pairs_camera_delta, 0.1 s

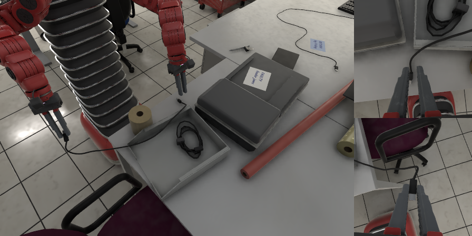R -391 52 714, 18 83 52, -93 32 -19, 14. L 24 -113 875, 15 75 65, -75 51 -42, 13. Camera 730, 2 -60 -80

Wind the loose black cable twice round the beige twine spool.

R: position x=+0 y=+0 z=+0 grip=-14 | L: position x=+18 y=+33 z=-22 rotation rx=-1.5 ry=+3.5 rz=+2.9
